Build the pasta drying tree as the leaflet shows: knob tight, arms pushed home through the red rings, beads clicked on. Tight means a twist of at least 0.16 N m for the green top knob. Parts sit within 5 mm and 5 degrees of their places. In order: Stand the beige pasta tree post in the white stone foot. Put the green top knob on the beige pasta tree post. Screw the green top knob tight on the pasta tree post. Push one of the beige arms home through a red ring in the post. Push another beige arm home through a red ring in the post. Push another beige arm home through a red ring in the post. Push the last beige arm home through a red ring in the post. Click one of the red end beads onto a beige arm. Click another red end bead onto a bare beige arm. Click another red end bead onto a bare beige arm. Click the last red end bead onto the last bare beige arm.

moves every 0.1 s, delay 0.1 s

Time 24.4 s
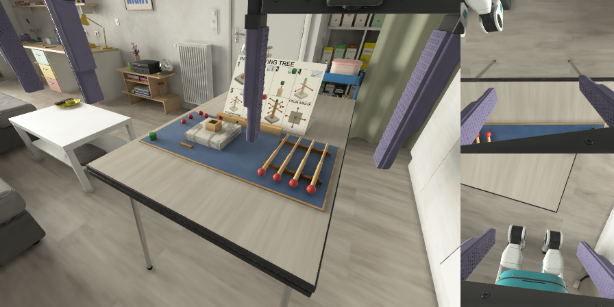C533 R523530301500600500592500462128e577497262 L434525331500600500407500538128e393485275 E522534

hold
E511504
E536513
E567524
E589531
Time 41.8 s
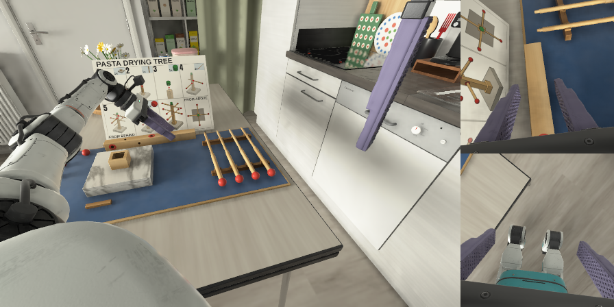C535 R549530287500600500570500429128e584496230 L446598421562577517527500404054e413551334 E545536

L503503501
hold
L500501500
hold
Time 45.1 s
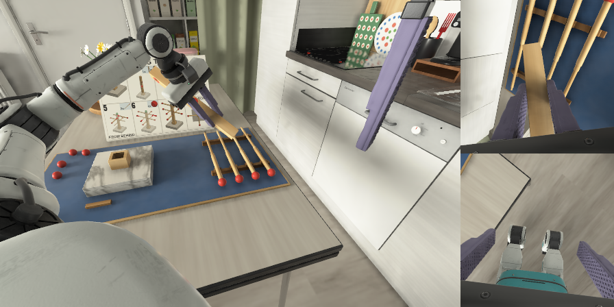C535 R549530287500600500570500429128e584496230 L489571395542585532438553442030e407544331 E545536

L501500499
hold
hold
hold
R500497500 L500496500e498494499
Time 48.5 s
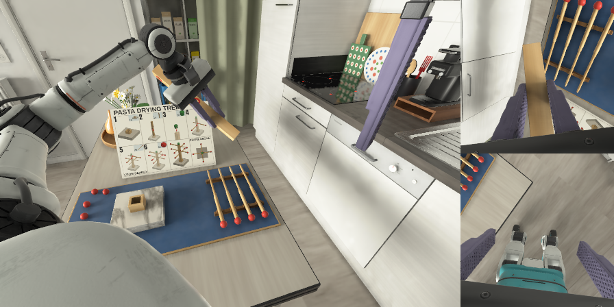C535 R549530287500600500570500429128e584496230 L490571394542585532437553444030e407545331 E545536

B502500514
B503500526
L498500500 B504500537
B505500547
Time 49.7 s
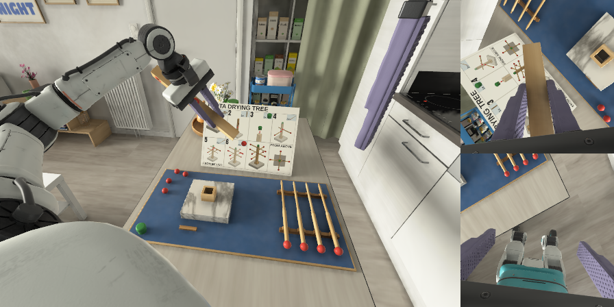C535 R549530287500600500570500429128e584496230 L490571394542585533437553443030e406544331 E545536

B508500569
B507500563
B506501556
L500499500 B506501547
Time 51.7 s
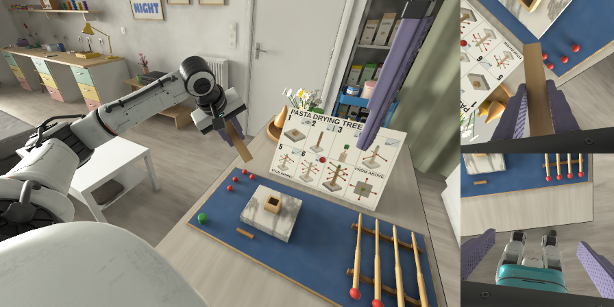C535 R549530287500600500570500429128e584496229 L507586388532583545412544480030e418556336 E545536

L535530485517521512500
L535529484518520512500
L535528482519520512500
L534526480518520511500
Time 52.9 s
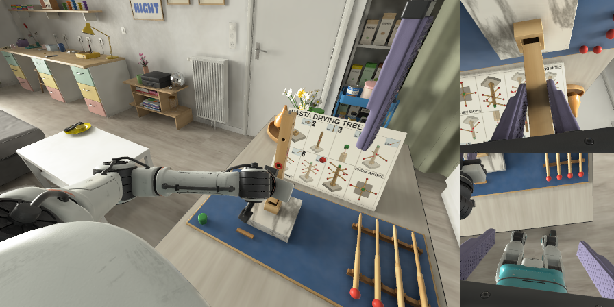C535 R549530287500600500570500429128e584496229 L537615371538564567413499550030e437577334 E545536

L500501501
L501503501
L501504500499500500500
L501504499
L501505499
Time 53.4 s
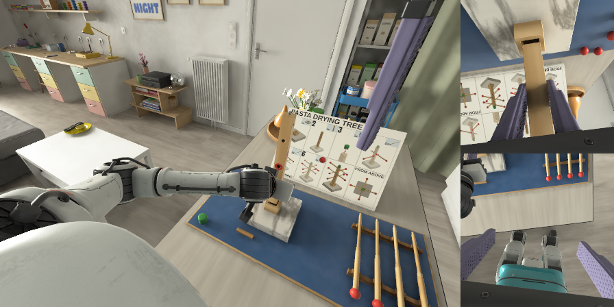C535 R549530287500600500570500429128e584496229 L537616372538565566413500550030e437578334 E545536

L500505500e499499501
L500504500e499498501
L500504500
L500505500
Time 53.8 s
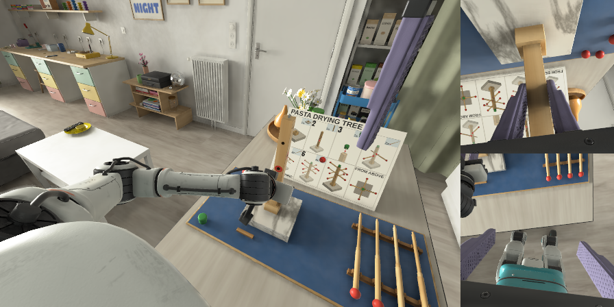C535 R549530287500600500570500429128e584496229 L538619372538565566413500550030e437578334 E545536

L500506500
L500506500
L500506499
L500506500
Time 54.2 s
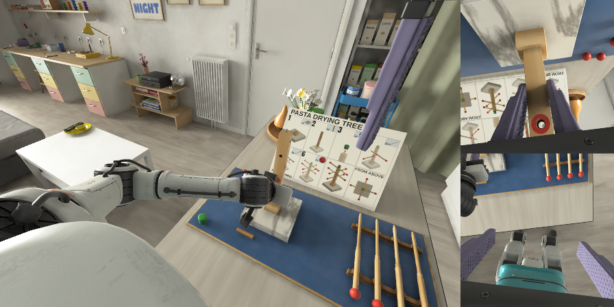C535 R549530287500600500570500429128e584496229 L538621372538565566413500550030e437578334 E545536

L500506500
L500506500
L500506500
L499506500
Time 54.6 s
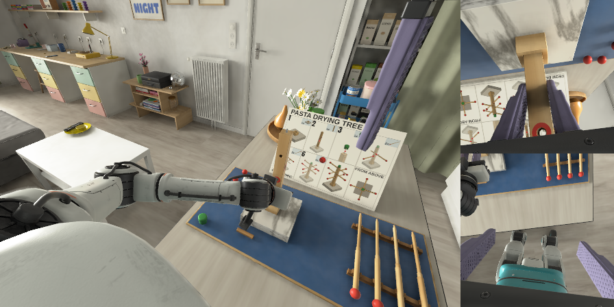C535 R549530287500600500570500429128e584496229 L538624372538565566413500550030e437579333 E545536

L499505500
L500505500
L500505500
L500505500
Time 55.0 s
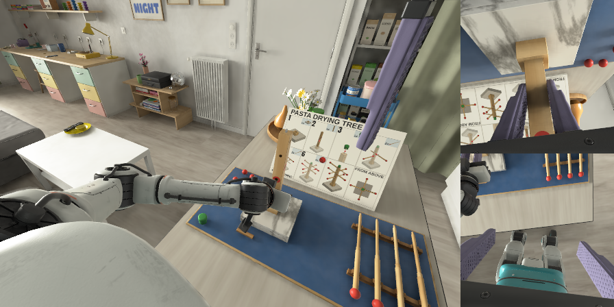C535 R549530287500600500570500429128e584496229 L538626372538565566413500550030e437580332 E545536

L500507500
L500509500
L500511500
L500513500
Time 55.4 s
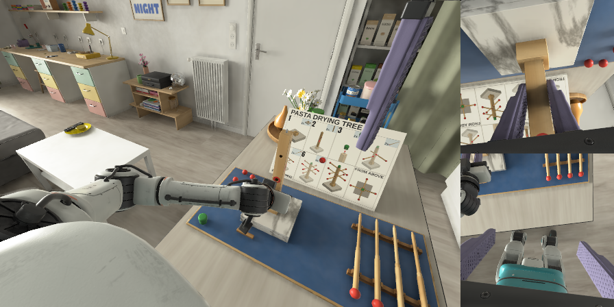C535 R549530287500600500570500429128e584496230 L538627372538564567413500550030e437581332 E545536

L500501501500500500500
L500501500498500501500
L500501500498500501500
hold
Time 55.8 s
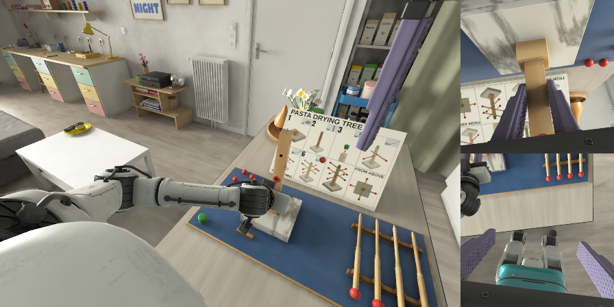C535 R549530287500600500570500429128e584496229 L538626372538564567413500550030e437581332 E545536

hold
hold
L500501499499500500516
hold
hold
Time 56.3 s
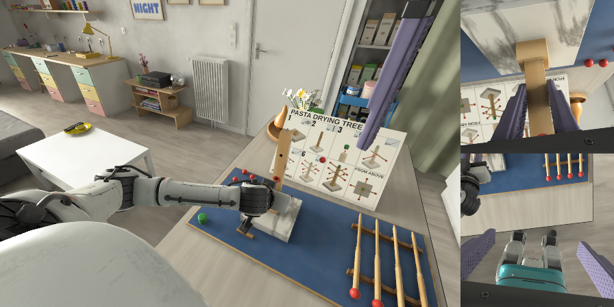C535 R549530287500600500570500429128e584496229 L538626372538564567413500550030e437581332 E545536

L500500500
hold
hold
hold
L499498499
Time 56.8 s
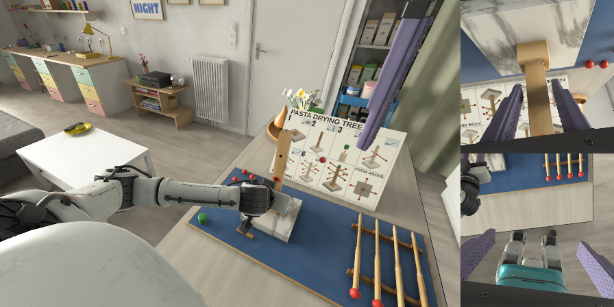C535 R549530287500600500570500429128e584496229 L538627372538564566413500550046e437581332 E545536

L497495496
L495491491
L493488488500500501504
L491486486
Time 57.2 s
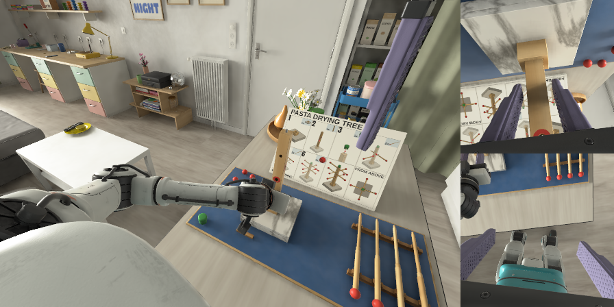C535 R549530287500600500570500429128e584496229 L536624370538564566413500550046e436580332 E545536

L489486485
L482491488496500501500
L474498492491499503500
L462507497485497507500
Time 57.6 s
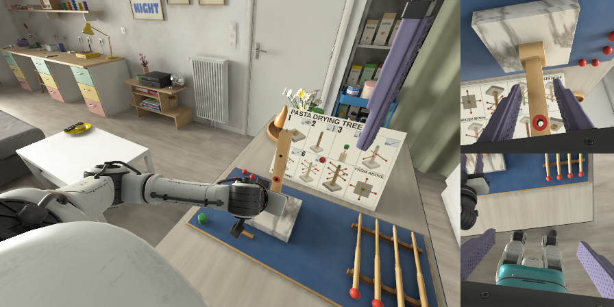C535 R549530287500600500570500429128e584496230 L531619363538566565413501550050e431577333 E545536

L452514500480496509500
L447517501478496510500
L445518501477496510500
L444518501477496511500
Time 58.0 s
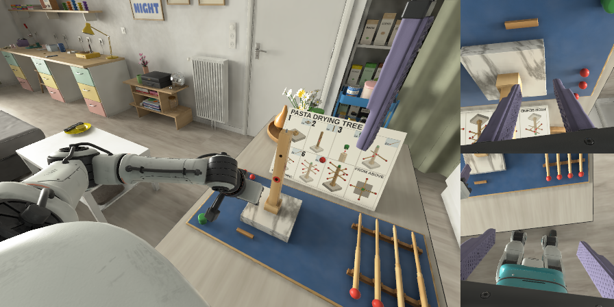C535 R549530287500600500570500429128e584496229 L511624363525585545411503545050e418565333 E545536

L444516501478495511500
L448514500479495511500
L453513499480496510500
L466509499485497507500
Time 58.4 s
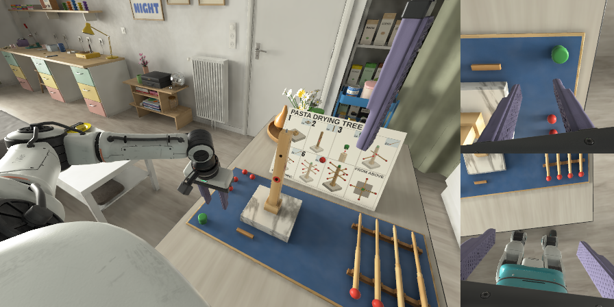C535 R549530287500600500570500429128e584496229 L486631363508599515407502538050e410554331 E545536

L479506500491498505500
L489503500
hold
hold
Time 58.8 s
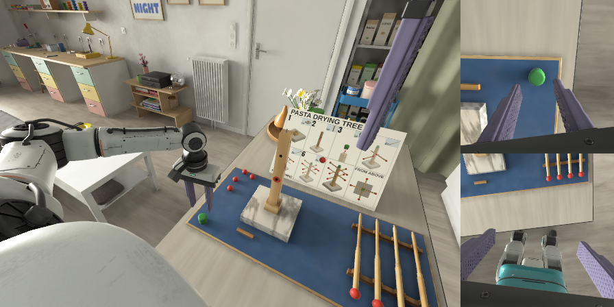C535 R549530287500600500570500429128e584496229 L476634363500600500406501535050e409553331 E545536

hold
L500504500
L500509499
L500516499500499501500
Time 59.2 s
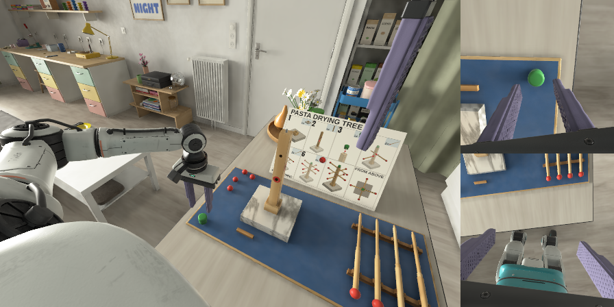C535 R549530287500600500570500429128e584496229 L475635363500600500406500535050e409553331 E545536

L501522499
L501524499e504507501
L500522500
L500518500
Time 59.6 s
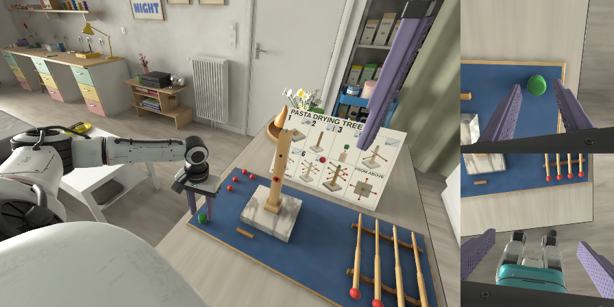C535 R549530287500600500570500429128e584496229 L475645363499600500406499534050e411556331 E545536

L500515499
L500510500
L500505500
L500502500
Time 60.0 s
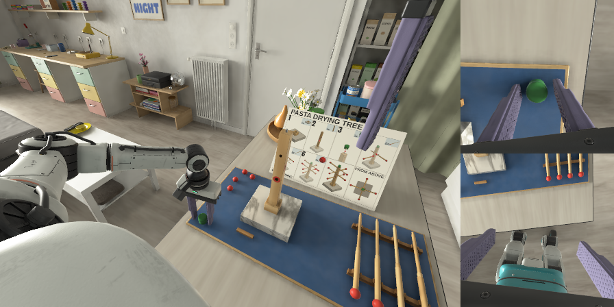C535 R549530287500600500570500429128e584496229 L476650363499600500406499534050e412559331 E545536

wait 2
L500500500500500500460
L500500500500500500460
L500500500500500500460
hold
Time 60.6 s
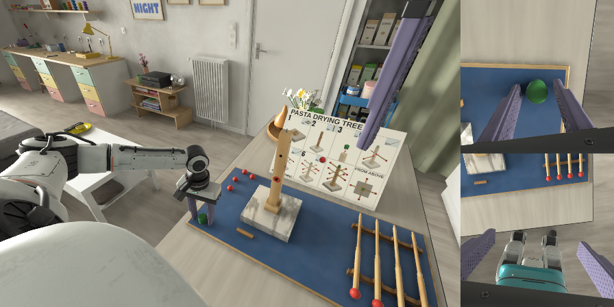C535 R549530287500600500570500429128e584496229 L476651363499600500406499534042e412560331 E545536

L500500500500500500469
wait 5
L500496500
L500492500
L500484500
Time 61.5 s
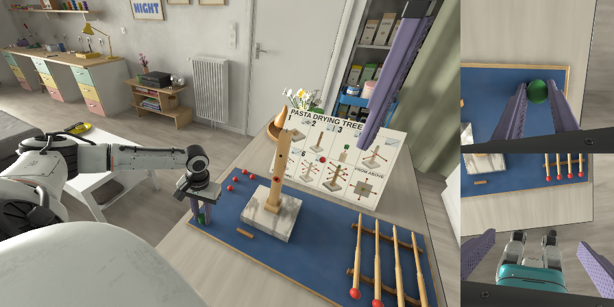C535 R549530287500600500570500429128e584496229 L476650363499600500406499534030e412559331 E545536

L502477500500498500500
L506468500498492502500
L511461499496486504500
L516455499495481505500
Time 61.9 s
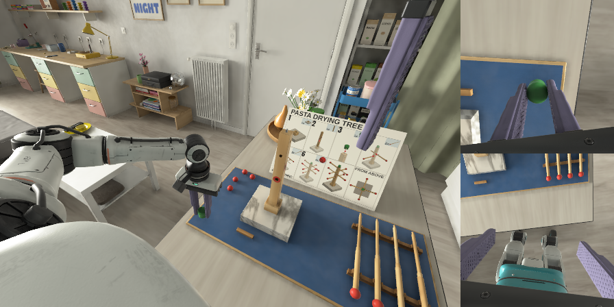C535 R549530287500600500570500429128e584496230 L477640363498600499404499529030e412556332 E545536

L519450499494477507500
L521448499494475508500
L521449499495475508500e537495517
L520453500497476507500e534483517
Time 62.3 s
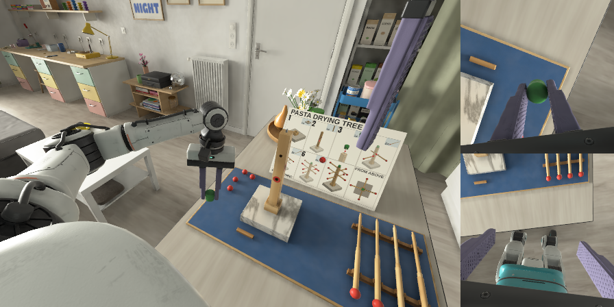C535 R549530287500600500570500429128e584496229 L485618362491599489401490496030e424560337 E545536

L519458501498478507500e529479514
L519461501498480507500e527469513
L520460501499480507500e525458511
Re500499500 L522457502500478506500e526453508
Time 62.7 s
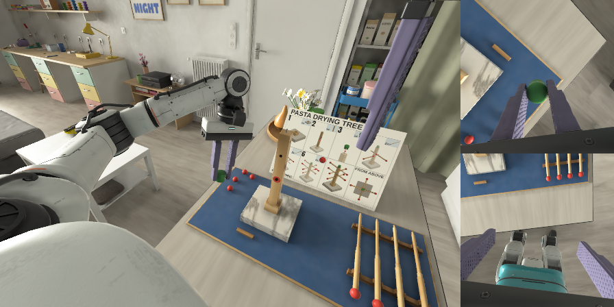C535 R549530287500600500570500429128e584496229 L493599362485597481410478463030e437550344 E545536

L525454503501475507500e531450504
L527452504502474507500e536448500
L530452505503473507500e537448493
L532454506505473507500e542453488
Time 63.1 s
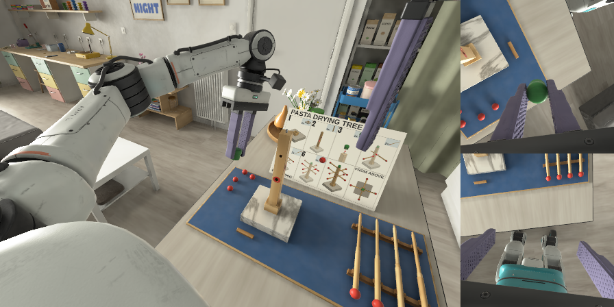C535 R549530287500600500570500429128e584496229 L504579363482595475432469433030e451528346 E545536

L536457507508473505500e544461485
L540464509510475502500e541469482
L544475511514478496500e530478486
L543488511516484492500e513487491
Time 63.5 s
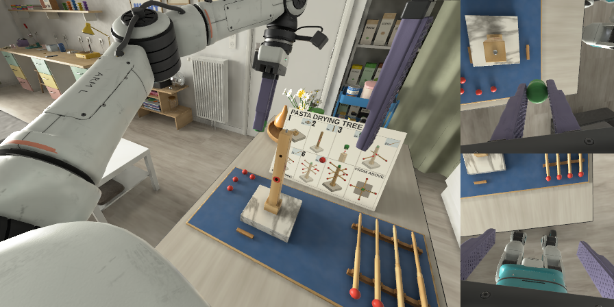C535 R549530287500600500570500429128e584496229 L520560367485596478468474409030e471510339 E545536

L535502509515491490500
L525512507512496491500
L513513504507499494500
L504509502502501497500
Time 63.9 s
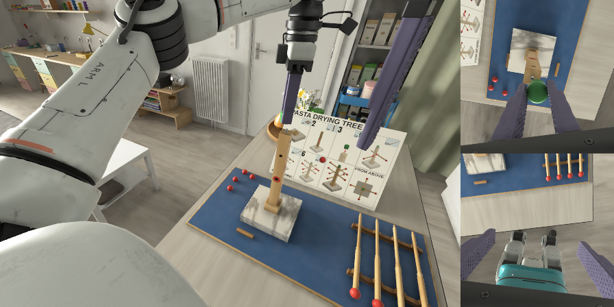C535 R549530287500600500570500429128e584496229 L535558370498600496483496402030e472506337 E545536

L501505500
L500502500
hold
hold
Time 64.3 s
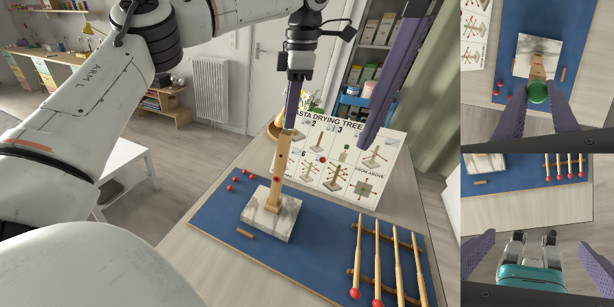C535 R549530287500600500570500429128e584496229 L537561371502600500482500402030e470507338 E545536

hold
L500502501
L500504501501499501500
L500505501
L500505501
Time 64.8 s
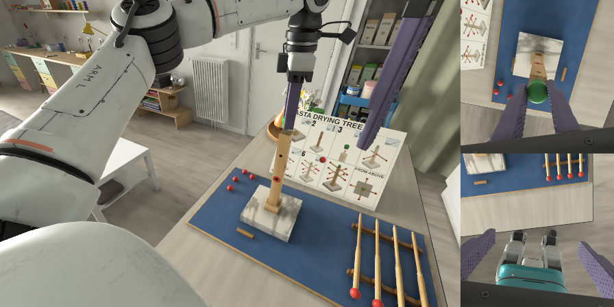C535 R549530287500600500570500429128e584496229 L537562371501600500483500401030e470508338 E545536

L500505501
L500505500
L500505500
L500504500
